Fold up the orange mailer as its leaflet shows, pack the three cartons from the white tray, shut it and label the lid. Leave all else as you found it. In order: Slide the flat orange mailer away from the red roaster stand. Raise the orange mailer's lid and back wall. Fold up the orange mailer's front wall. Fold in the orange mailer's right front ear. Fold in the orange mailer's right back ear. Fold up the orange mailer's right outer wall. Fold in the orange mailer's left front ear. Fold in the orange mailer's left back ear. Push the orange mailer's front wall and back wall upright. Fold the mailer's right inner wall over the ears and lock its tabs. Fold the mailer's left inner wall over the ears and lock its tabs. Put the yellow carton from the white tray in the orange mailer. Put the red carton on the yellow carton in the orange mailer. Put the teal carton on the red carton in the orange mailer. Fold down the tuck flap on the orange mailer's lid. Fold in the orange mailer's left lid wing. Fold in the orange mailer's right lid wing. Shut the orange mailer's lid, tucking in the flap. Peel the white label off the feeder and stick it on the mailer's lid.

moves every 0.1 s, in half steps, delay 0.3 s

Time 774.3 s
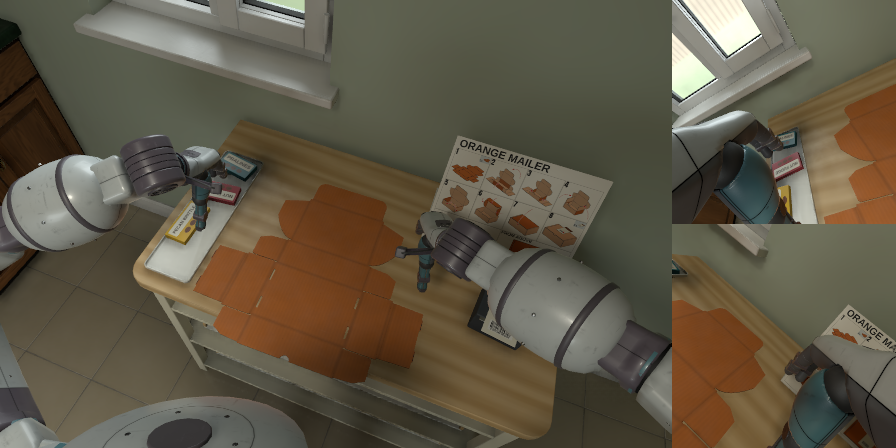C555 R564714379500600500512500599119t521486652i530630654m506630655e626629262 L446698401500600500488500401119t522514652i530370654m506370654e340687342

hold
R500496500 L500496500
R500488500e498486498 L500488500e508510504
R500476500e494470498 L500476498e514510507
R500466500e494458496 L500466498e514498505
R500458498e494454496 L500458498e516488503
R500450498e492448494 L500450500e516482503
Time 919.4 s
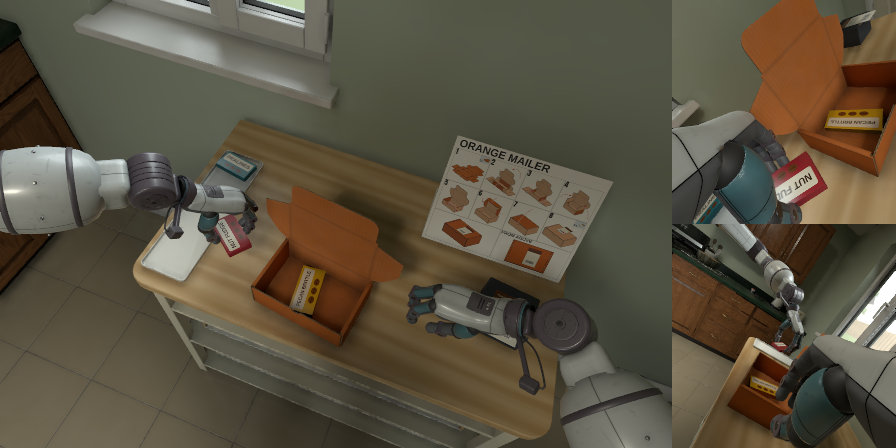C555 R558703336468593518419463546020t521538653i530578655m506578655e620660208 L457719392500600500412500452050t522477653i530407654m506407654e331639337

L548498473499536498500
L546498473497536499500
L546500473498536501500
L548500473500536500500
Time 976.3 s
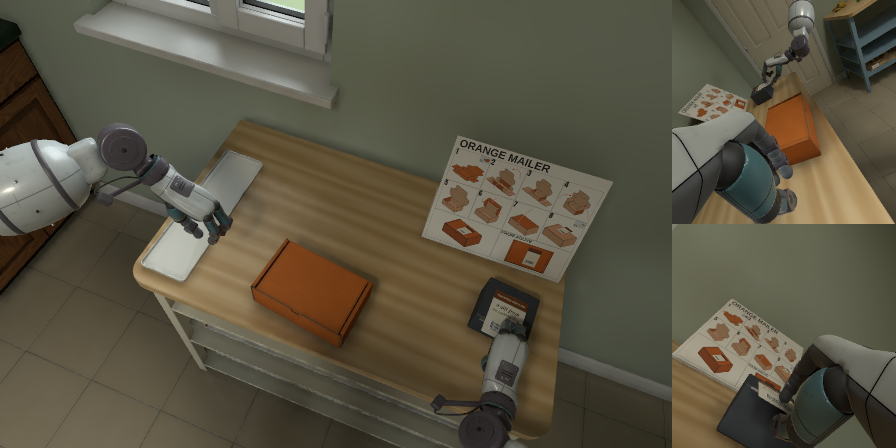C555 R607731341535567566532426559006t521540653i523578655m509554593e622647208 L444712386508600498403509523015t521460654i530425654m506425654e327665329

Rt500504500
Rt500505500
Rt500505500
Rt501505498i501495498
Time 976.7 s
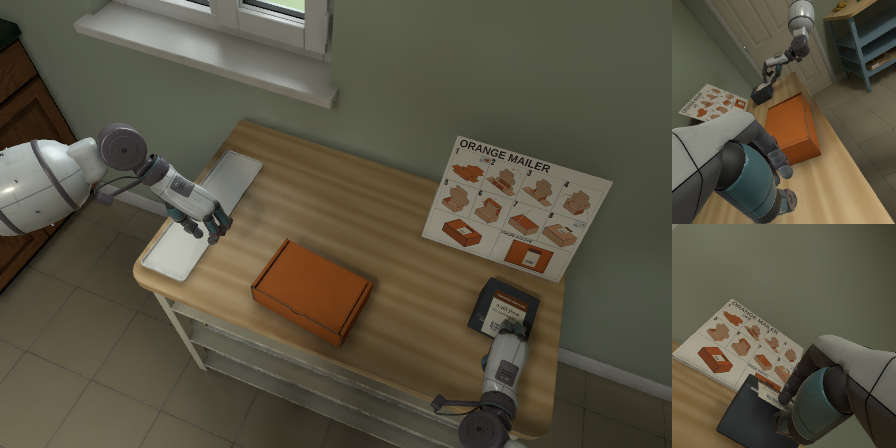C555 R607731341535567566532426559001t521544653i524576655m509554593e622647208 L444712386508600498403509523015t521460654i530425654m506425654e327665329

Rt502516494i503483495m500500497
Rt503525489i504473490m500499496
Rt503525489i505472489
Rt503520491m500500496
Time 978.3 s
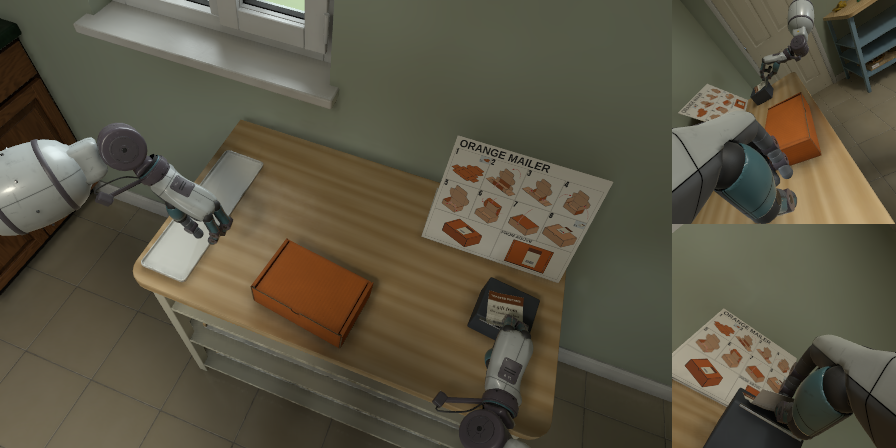C555 R608724343538560570529420553000t523556650i528569653m509554580e622647207 L444712386508600498403509523015t521460654i530425654m506425654e327665329

R507454513509500495500e501490497
R504448505509500495500t503519491i501475488m500501499e502490487
R503440503509500495500e502488480
R495448504508500497500e500490489 L502500499
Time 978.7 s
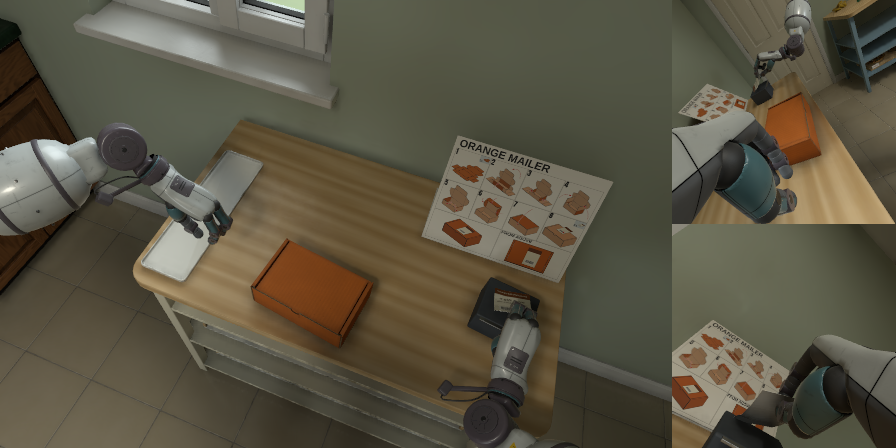C555 R610716347540553574526415547000t523556650i528569653m509555579e622646208 L444712386508600498403509523015t521460654i530425654m506425654e327665329

R457468509506500500500e500498517 L511500502501502502500
R418488514505502502500e500508547 L523502505501502504500
R398500517501504504500e497516565 L528504507501502504500
R396502518501504504500e494522572 L527504505501502504500
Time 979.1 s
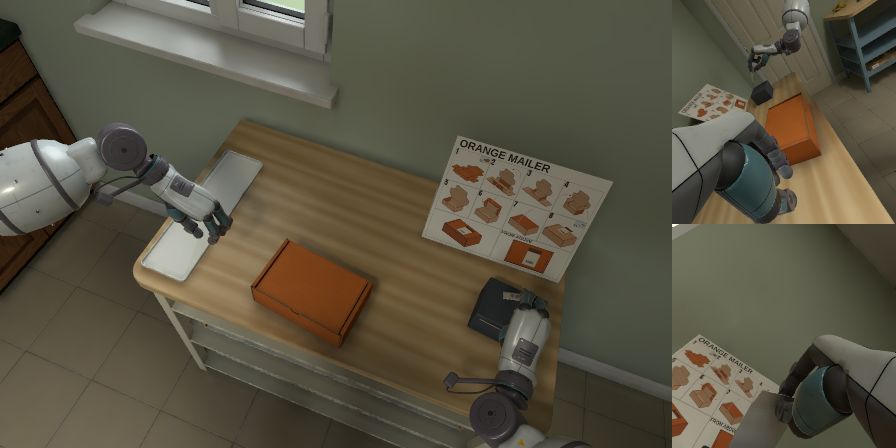C555 R610704348542548577523412542000t523556650i529569653m509556578e622643205 L444712386508600498403509523015t521460654i530425654m506425654e327665329

R395500516504502505500t504518492e489524578 L527500505501502504500
R396500513504502505500e485526584 L527500503501502504500
R397498515501504504500e480528588 L529500503501502504500
R395500516501504504500e476532589 L527502505501502504500
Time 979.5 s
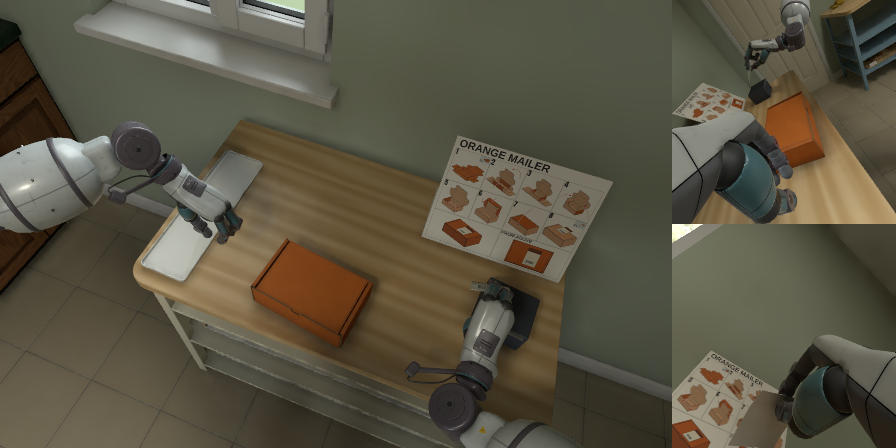C555 R591702352542547578526412539000t523556650i529569653m509556578e622646218 L449712387506600499403506525015t521460654i530425654m506425654e332666332

R398500517502504506500e469534592 L527502505501502504500
R397500515502502506500e464536591 L527504503501502504500
R397498515503502503500e459536593 L527500505501502504500
R397500515503504503500t504518492i501474487e451540596 L527502503501502504500
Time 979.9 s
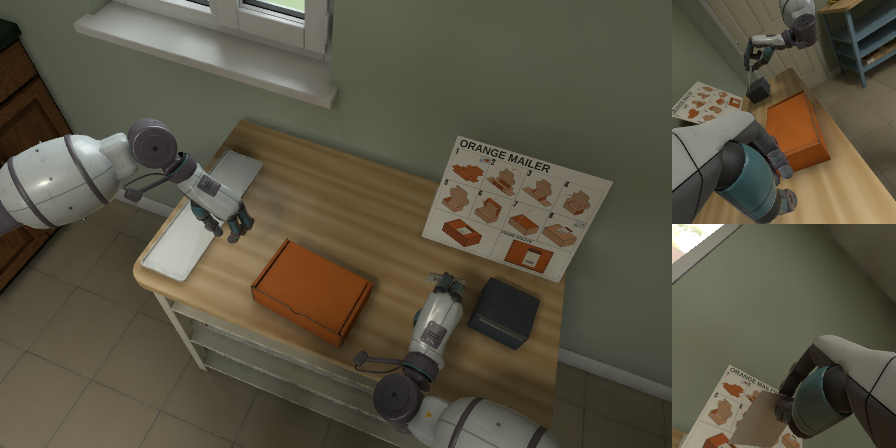C555 R568702355542547578530412536000t523556650i529569653m509556578e618653236 L455712388503600499404503527015t521460654i530425654m506425654e337667336

R395498516504504505500e446556583 L527500505501502504500
R395500516e442586559 L527504505501502504500
R397500515501502504500e437608539 L527502505501502504500
R399498514504502505500e428616530 L529500503501502504500
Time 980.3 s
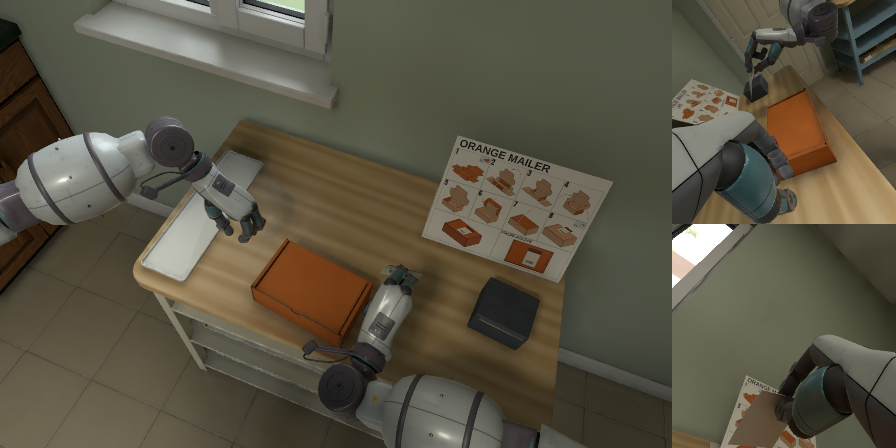C555 R545701358542547578534412534000t523556650i528569653m509556578e609661257 L461713389500600500404500528015t521460654i530425654m506425654e343667340

R399498514504502505500t507519492i504475488e418618525 L529500503501502504500
R403502513504502505500e415616517 L529502503501502504500
R436516504e437594495 L527502505501502504500
R472528493e465566474 L525502504503502503500
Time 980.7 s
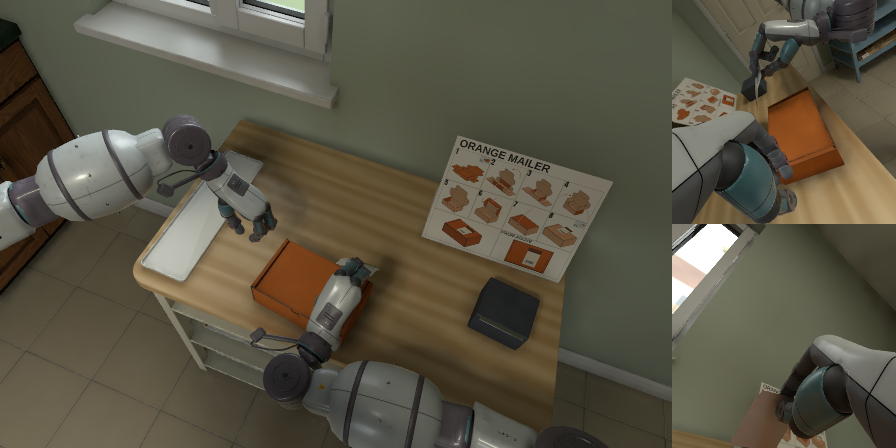C555 R522701361542547578538413532000t522556650i526569653m509556578e594682267 L467713390497600501405497530015t521460654i530425654m506425654e350668343

R495522493e489534476 L517500500
Re499510490 L508498499
R500500500 L501498502500500500500
hold
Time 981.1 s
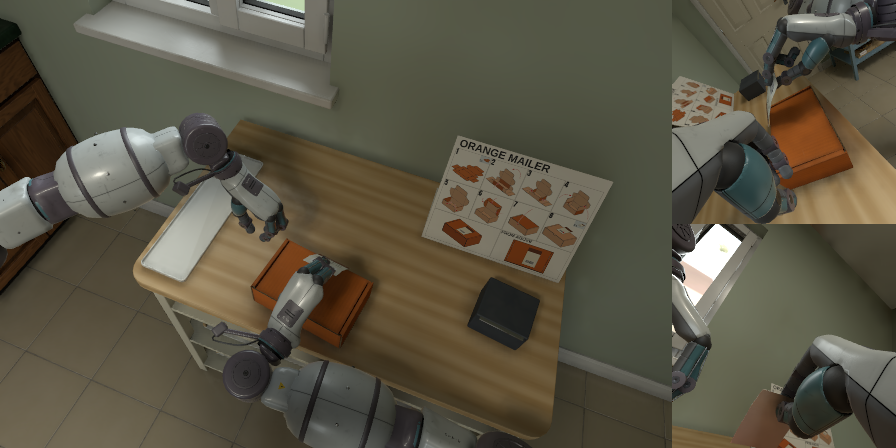C555 R508704362542548577541414531000t522555650i525569653m509556578e580703267 L472714391494600502405494531015t521460654i530425654m506425654e356668347

L498502501
hold
L501498497
L503496497
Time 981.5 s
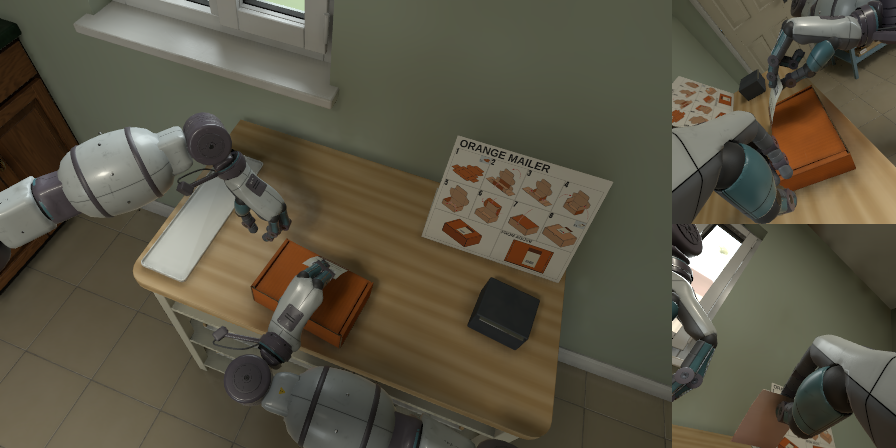C555 R508705362542547578540414530000t522555650i525569653m509556578e580704266 L473714391493600502405493531015t521460654i530425654m506425654e357668347

hold
L500500500
hold
hold
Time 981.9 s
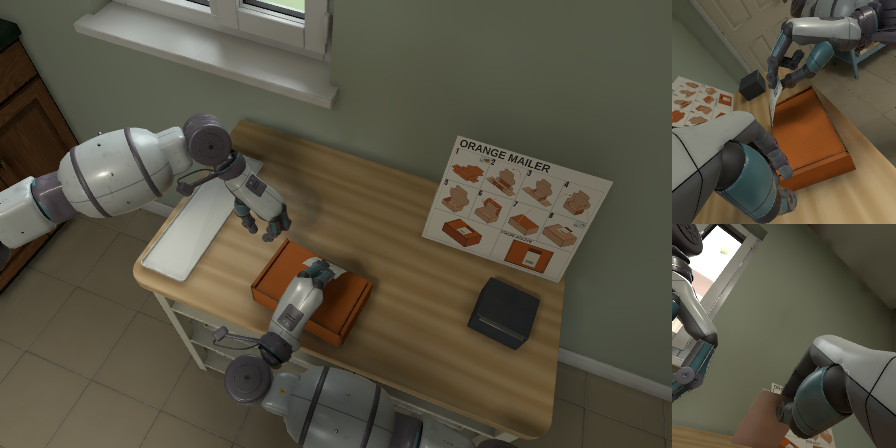C555 R508705362542547578540414530000t522555650i525569653m509556578e580704266 L473713391493600502405493531015t521460654i530425654m506425654e357668347

R498510505498502501500e492512496
R498520511496502501500e483524489
R500526511e484534478
R503528508497500503500e484540467 L504500499
R499528496493500505500t508518492e480544462 L524504489
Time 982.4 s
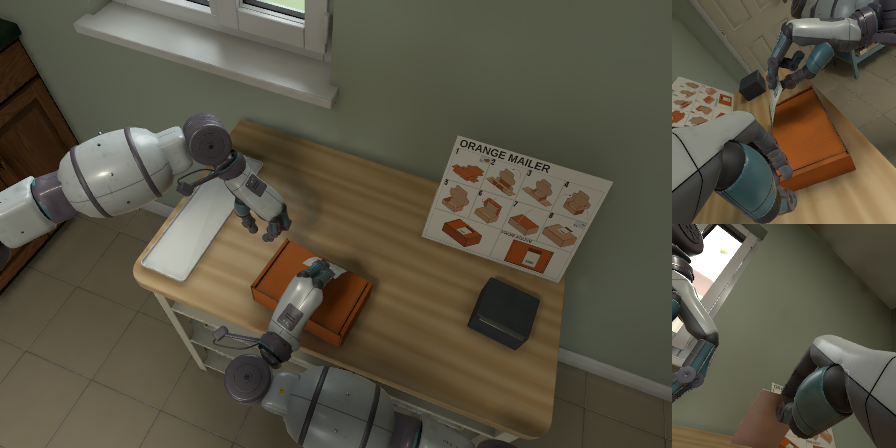C555 R508706362542547577541414531000t522555650i525569653m509556578e579705265 L473713391493600502405493531015t521460654i530425654m506425654e357668347

R493522486493500505500e480544460 L546506481
R491524482493500505500e478542461 L558510478
R492524484491500505500e484530472 L558510477
R493522486491500505500 L557510480
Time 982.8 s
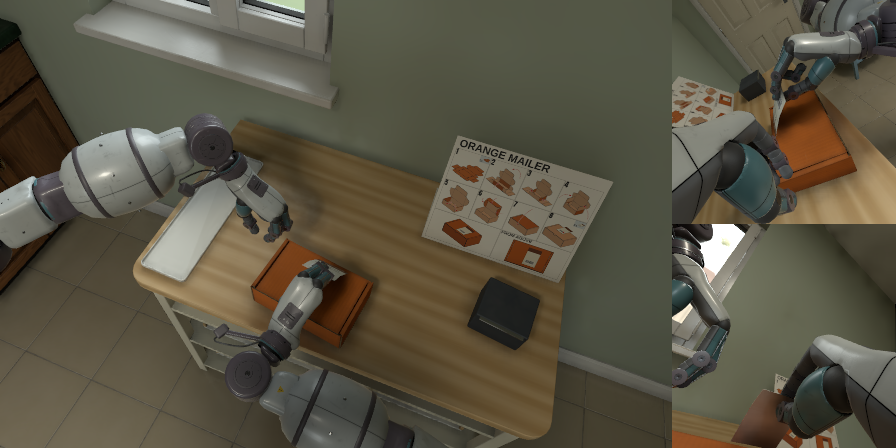C555 R508712364541551575543416534000t522555650i525569653m509556578e575713259 L475714390494600502405493531015t521460654i530425654m506425654e358668347

R491526486491500505500 L556512478
R493528487491500505500 L556510478
R494524489491500503500 L552508479
R497516492 L531504487
